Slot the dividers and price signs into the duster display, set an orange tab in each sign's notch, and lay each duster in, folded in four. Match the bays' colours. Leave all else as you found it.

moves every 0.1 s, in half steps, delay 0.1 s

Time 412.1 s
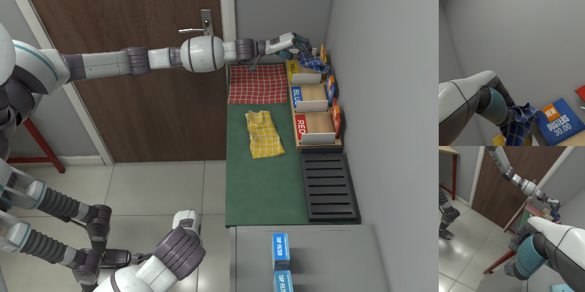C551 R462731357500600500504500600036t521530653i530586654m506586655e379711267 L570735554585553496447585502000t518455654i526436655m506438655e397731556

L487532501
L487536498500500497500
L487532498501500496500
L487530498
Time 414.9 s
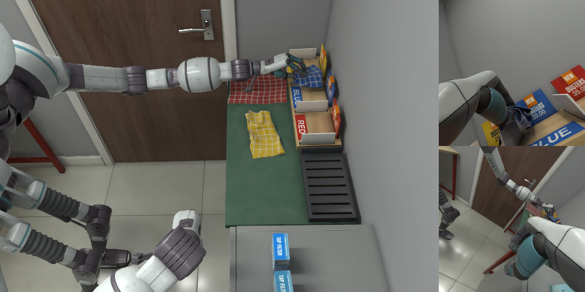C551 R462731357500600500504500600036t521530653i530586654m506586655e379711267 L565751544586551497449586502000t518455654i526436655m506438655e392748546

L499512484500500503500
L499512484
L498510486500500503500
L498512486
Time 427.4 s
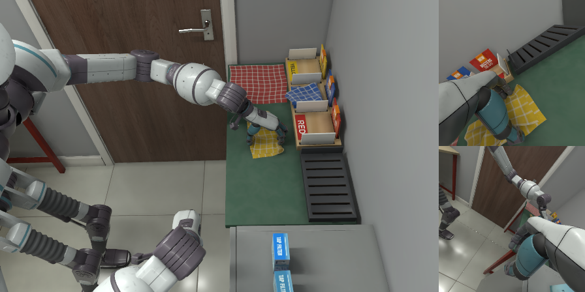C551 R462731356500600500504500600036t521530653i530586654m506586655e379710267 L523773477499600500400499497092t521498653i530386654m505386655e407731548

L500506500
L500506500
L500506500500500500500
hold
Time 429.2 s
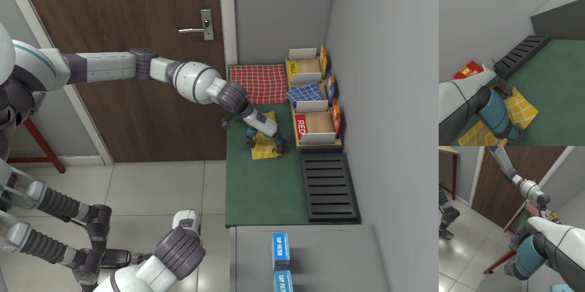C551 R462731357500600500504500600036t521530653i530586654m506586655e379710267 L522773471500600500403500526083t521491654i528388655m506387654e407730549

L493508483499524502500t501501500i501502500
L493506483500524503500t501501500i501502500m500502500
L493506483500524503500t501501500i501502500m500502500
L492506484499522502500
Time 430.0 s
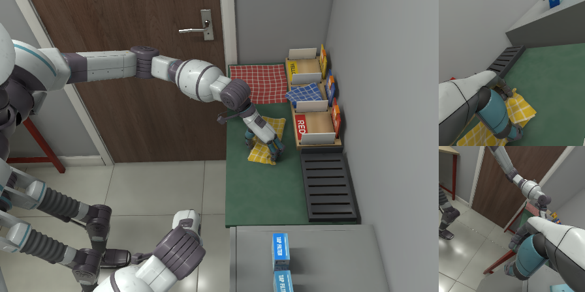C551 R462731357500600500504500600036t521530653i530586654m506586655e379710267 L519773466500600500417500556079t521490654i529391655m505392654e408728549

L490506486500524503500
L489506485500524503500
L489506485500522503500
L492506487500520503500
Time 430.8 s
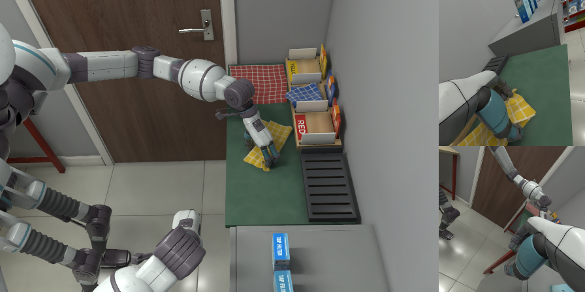C551 R462731357500600500504500600036t521530653i530586654m506586655e379710267 L517773462500600500435501576078t521491654i529391655m505392654e409727548

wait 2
L497506498
L495506497500506503500
L492506494500510503500
L491504491502514501500
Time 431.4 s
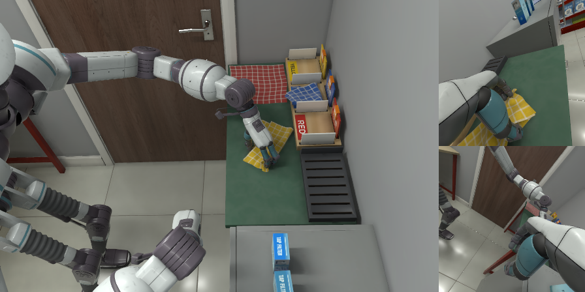C551 R462731357500600500504500600036t521530653i530586654m506586655e379710267 L516773461500600499437501578078t521491654i529391655m505392654e410727548

L490504490502518501500
L488504489500522503500
L487504491502524504500
L485504490503524502500
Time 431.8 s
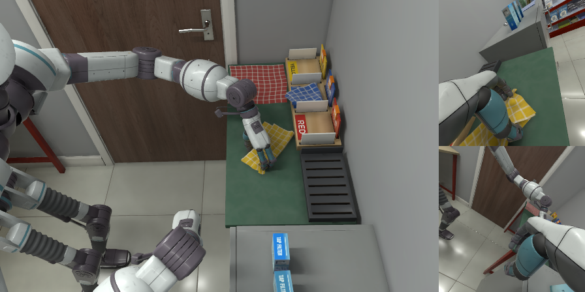C551 R462731356500600500504500600036t521530653i530586654m506586655e379710267 L514773459500600499448501585078t521491654i529391655m505392654e410727547

L485506490502524501500t500502500i501500500m501499501
L484506491500526503500t500506500i501496500m501494501
L483506490500526503500t500507500i502493500m501491501
L483506490500524503500i502493500m501491501
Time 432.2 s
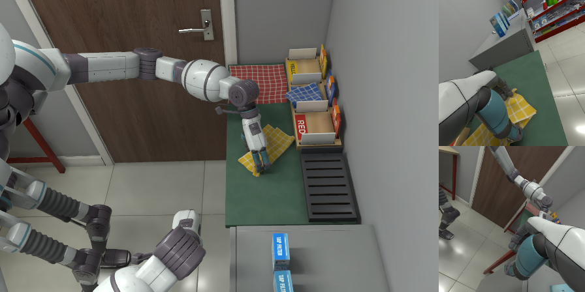C551 R462731357500600500504500600036t521530653i530586654m506586655e379710267 L512773458500600500463500593084t521494654i529389655m505391654e412727546

L481504489502524504500m501492501
L480506491502526504500m502493500
L480506491500524503500
L480504493502522501500
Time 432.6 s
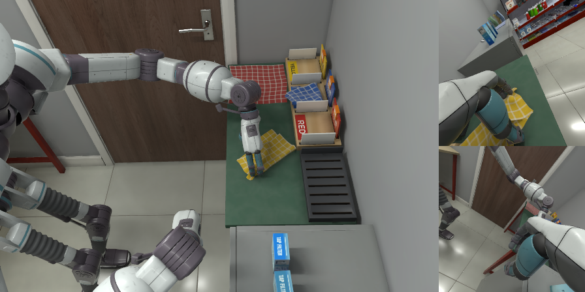C551 R462731356500600500504500600036t521530653i530586654m506586655e379710267 L508773456500600499479501598094t521498654i531383655m505384654e413727544

L477504494503522502500i500501500m502498500
L478504497502518504500
L478504497500516503500i499502500m501501501
L478504497502514501500i499502500
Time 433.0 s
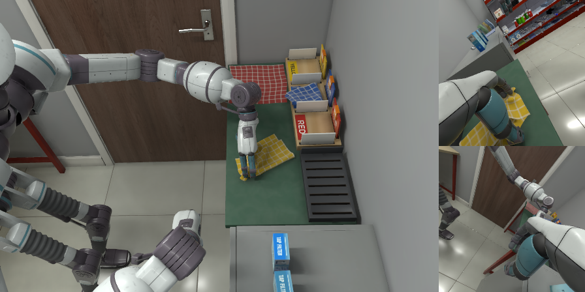C551 R462731356500600500504500600036t521530653i530586654m506586655e379710267 L504773455500600499492501600095t521498654i531384654m506382654e414727543

L477504498502510501500m501502501
L477504498503508502500i500502500m501502500
L478504499503508502500i500501500m501502500
L480506501m501502500
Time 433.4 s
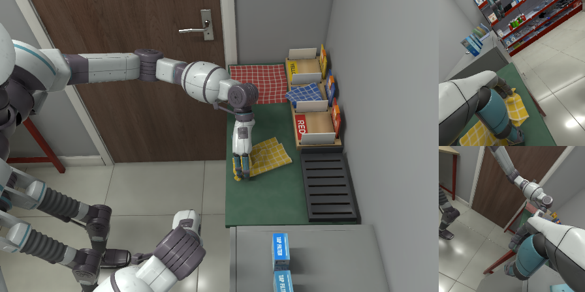C551 R462731356500600500504500600036t521530653i530586654m506586655e379710267 L499773455500600500498500600093t521498654i530386654m506384654e412728544

L482504502500504503500
L484504501500504503500
L490504500m501502500
hold
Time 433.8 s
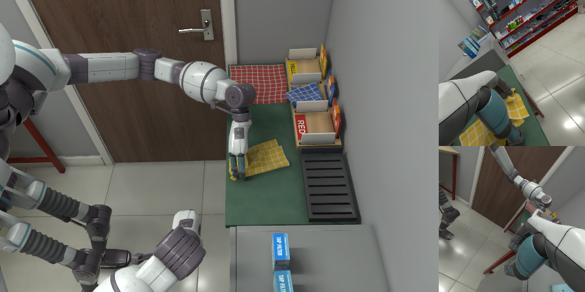C551 R462731357500600500504500600036t521530653i530586654m506586655e379710267 L496773455499600499500501600092t521498654i530386654m506385654e411728546

hold
L498504499m501501501
L497504500
L494504501
L492504501
L490504500
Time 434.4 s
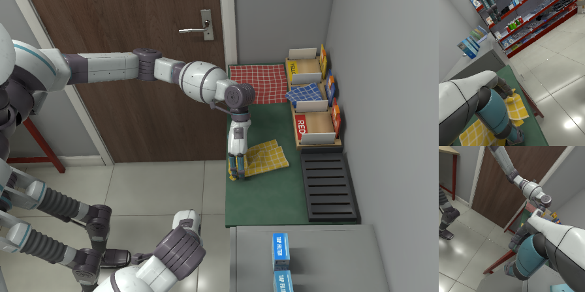C551 R462731356500600500504500600036t521530653i530586654m506586655e379710267 L496773455499600499500501600092t521498654i530386654m505386655e411728546

L486504500
L483504500503502500500m502501500
L482504502
L482504502m502500500
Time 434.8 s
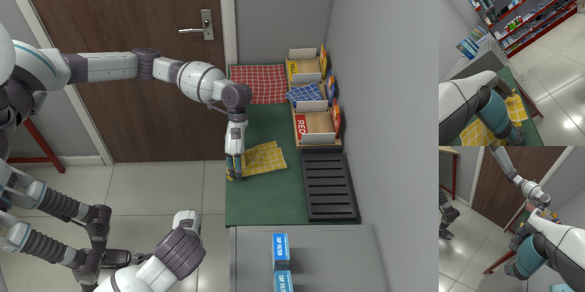C551 R462731356500600500504500600036t521530653i530586654m506586655e379710267 L493773455500600500500500600091t521498654i530386654m506386655e409728547

L484504501
L486504500502502501500
L486504500
L488506499
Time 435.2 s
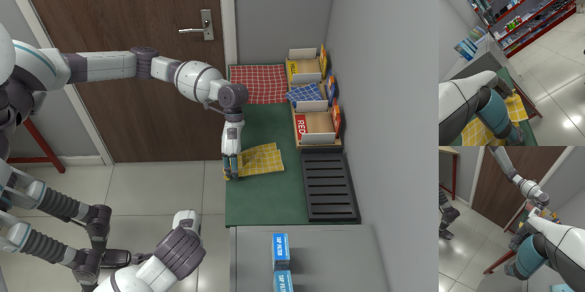C551 R462731356500600500504500600036t521530653i530586654m506586655e379710267 L490773455500600500501500600091t521498654i530386654m506386654e407728549

L493504500m501499501
hold
hold
L500498500
L499496502
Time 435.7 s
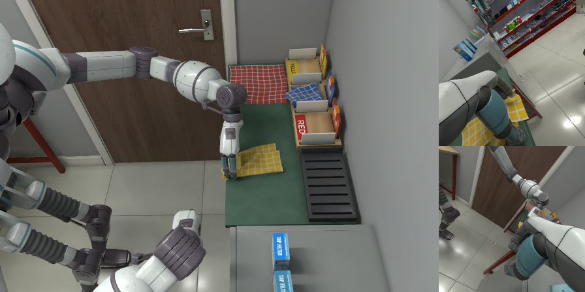C551 R462731356500600500504500600036t521530653i530586654m506586655e379710267 L489773455500600500501500600091t521498654i530386654m506386655e407729550

L500490500m500499500
L500484500
L506478499
L510480500
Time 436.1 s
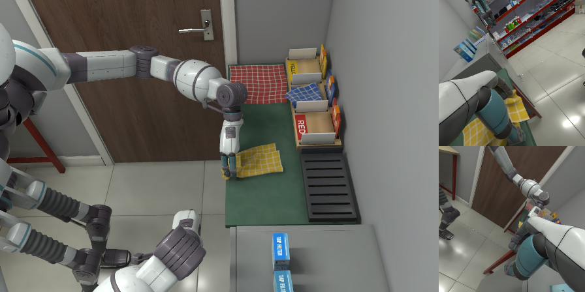C551 R462731356500600500504500600036t521530653i530586654m506586655e379710267 L489771455500600500501500600092t521498654i530386654m507385655e407728550

L514482500500498500500
L520486499
L524488500500496500500
L524488500
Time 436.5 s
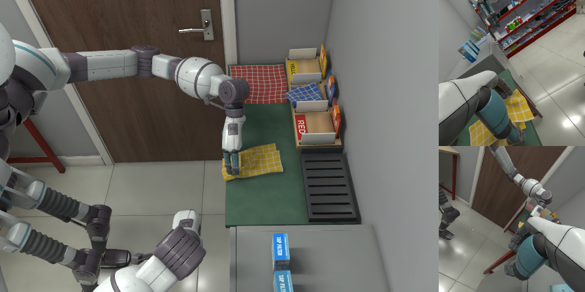C551 R462731356500600500504500600036t521530653i530586654m506586655e379710267 L492767455500600501500499600092t521498654i530386654m506385655e410726549

L522490501
L520492499500498500500
L517494500
L512496501
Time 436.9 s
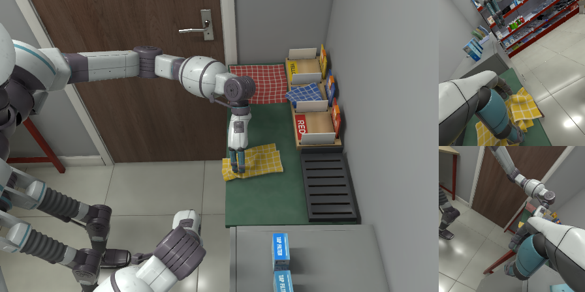C551 R462731356500600500504500600036t521530653i530586654m506586655e379710267 L497765455499600500499500600092t521498654i530386654m506385655e412725546

hold
hold
L500498500
hold
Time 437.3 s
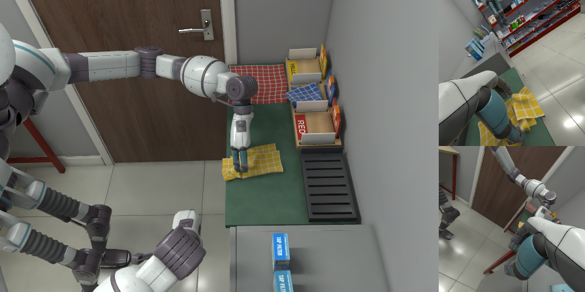C551 R462731356500600500504500600036t521530653i530586654m506586655e379710267 L499764455499600500498500600092t521498654i530386654m506385655e413725545

hold
L507500500
L513500502
L522500503
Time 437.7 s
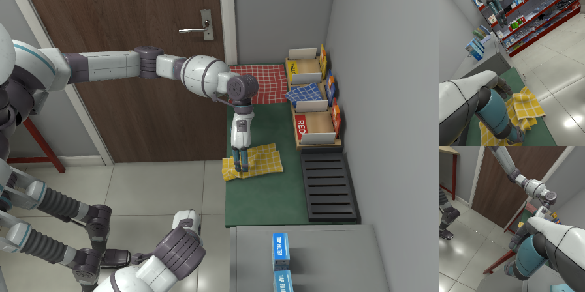C551 R462731356500600500504500600036t521530653i530586654m506586655e379710267 L500764455500600500498500600092t521498654i530386654m506385655e414725545

L529500504
L535498505
L541496507501502498500
L544496507
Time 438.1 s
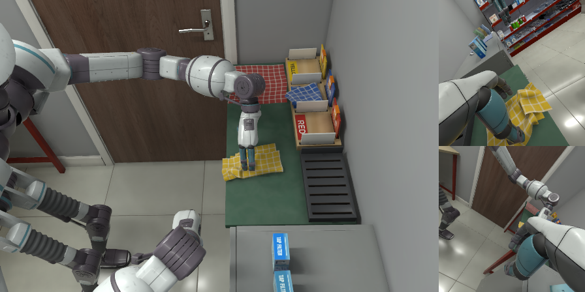C551 R462731356500600500504500600036t521530653i530586654m506586655e379710267 L506764456499600500499500600092t521498654i530386654m506385655e417724542

L543500506
L541502505e523486477
L541504507
L540508506500502500500
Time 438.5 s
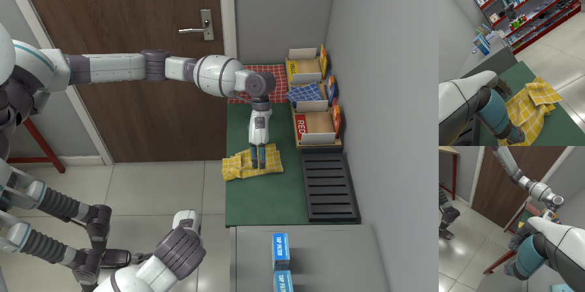C551 R462731356500600500504500600036t521530653i530586654m506586655e379710267 L515763458500600500499500600092t521498654i530386654m506385655e422722536

L539512503
L537512504
L532510503
L524508505
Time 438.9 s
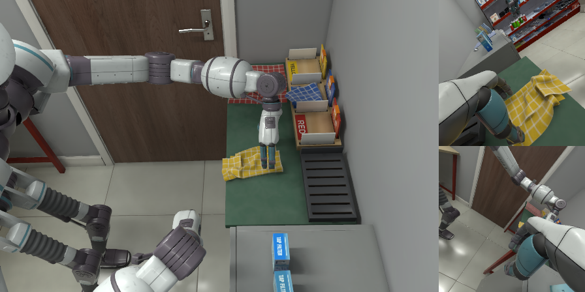C551 R462731356500600500504500600036t521530653i530586654m506586655e379710267 L523766459499600500500500600092t521498654i530386654m506385655e427721530

L516504502
hold
hold
L500502500
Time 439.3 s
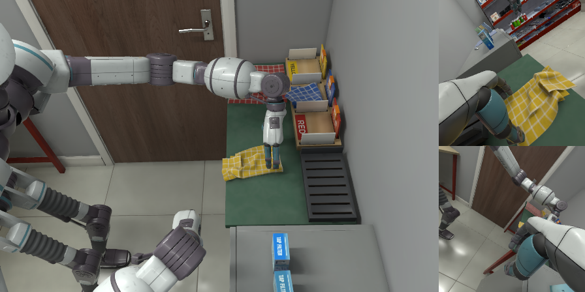C551 R462731356500600500504500600036t521530653i530586654m506586655e379710267 L526767459499600500500500600092t521498654i530386654m506385655e429720527

hold
hold
L500502500
L500506500
L500510497500498500500
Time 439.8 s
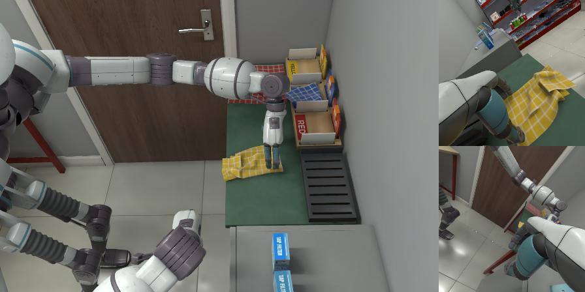C551 R462731356500600500504500600036t521530653i530586654m506586655e379710267 L526767459500600500500500600092t521498654i530386654m506385655e429720527

L500512497
L500514497
L501514496500500497500
L501514496
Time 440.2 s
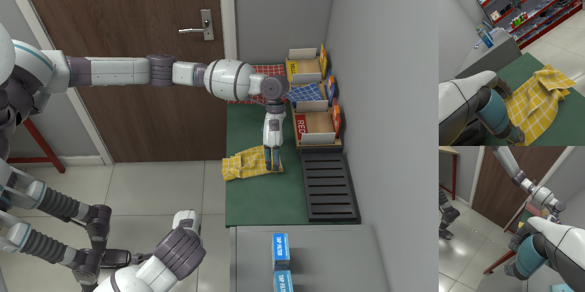C551 R462731356500600500504500600036t521530653i530586654m506586655e379710267 L526770459500600500499500600092t521498654i530386654m506385655e428721527

L500514497500498500500
L500514497m499500500
L500514497m499499500
L500512497m500497500
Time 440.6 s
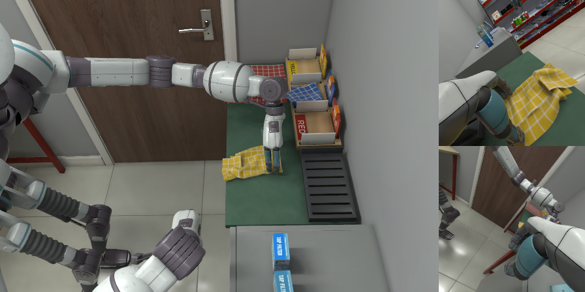C551 R461731357500600500504500600036t521530653i530586654m506586655e379710267 L526771458501600499498501600090t521498654i530386654m506388654e428723527

hold
hold
Lm500499500
hold
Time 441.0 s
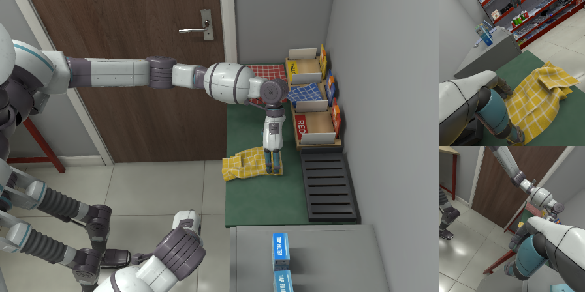C551 R462731356500600500504500600036t521530653i530586654m506586655e379710267 L526773458500600500498500600091t521498654i530386654m506386654e428723526

L500504500
hold
L500506500
hold
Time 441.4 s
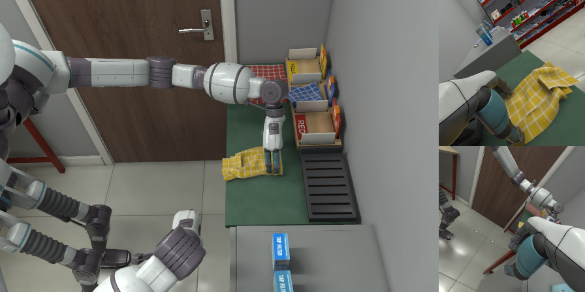C551 R462731356500600500504500600036t521530653i530586654m506586655e379710267 L526773458500600500498500600092t521498654i530386654m506386654e428723526

L500506500
hold
hold
L500506500m500499501
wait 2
L497506500m500499501
L496506499
L493506500
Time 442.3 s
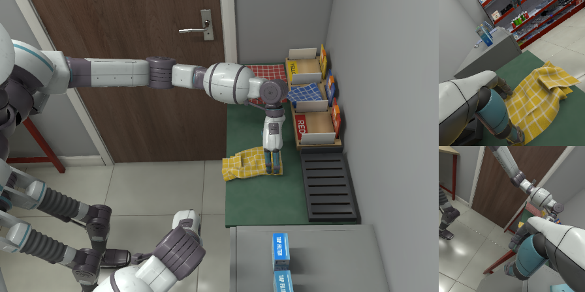C551 R462731356500600500504500600036t521530653i530586654m506586655e379710267 L526773458501600499498501600091t521498654i530386654m506386654e427723526

L488506499
L483506500m501498501
L480506498
L478506499
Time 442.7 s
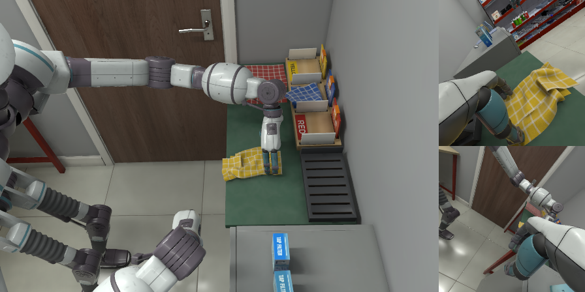C551 R462731356500600500504500600036t521530653i530586654m506586655e379710267 L524773457501600499498501600091t521498654i530386654m505387655e426724528

L478506499
L480506498m502498500
L480506498
L478506499
